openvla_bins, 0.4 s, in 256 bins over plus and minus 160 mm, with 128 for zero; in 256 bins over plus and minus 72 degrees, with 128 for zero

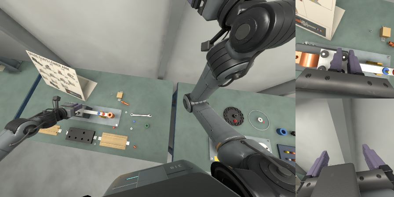R 154 -303 261, -21 -88 44, 98 -20 6, 94. L -480 51 683, 8 -25 96, 99 14 -4, 19. Base. Camera 823, 0 -31 -95

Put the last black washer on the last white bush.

128 128 128 128 128 128 255 128 130 134 128 128 128 0 128 128 128
